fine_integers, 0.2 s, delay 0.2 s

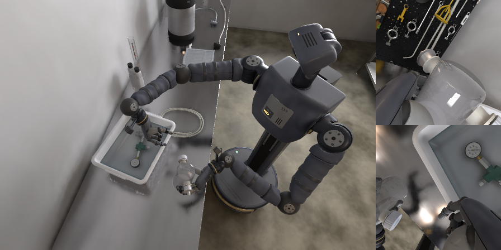R 559 -207 1112, -70 62 -36, 39 -8 -92, 49, tips 15 3 124, 16 91 125, 6 43 74, -10 40 66, -21 39 59. L 595 -40 1032, 72 -63 -29, -69 -71 -13, 73, tips 16 -3 124, 20 -90 125, 4 -92 125, -13 -93 122, -28 -90 109. Camera 762 238 1945, -32 -45 -83, -82 57 1
55940,-20713,111164,-16983,-9802,4317,4910,1544,284,12395,1553,9066,12495,596,4324,7388,-985,3977,6585,-2094,3884,5925,59542,-4021,103232,20698,-9545,16186,7313,1636,-271,12429,2035,-8997,12491,374,-9170,12519,-1256,-9284,12186,-2777,-8964,10909

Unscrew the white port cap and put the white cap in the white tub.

54353,-16040,110284,-16983,-9781,4270,4922,1539,283,12390,1553,9071,12492,594,4323,7377,-990,3984,6567,-2149,3874,5898,56540,-7886,104432,18158,-12280,16343,5816,1536,-3470,12129,2008,-7153,12436,409,-8136,12431,-1184,-8702,12227,-2709,-8815,10956
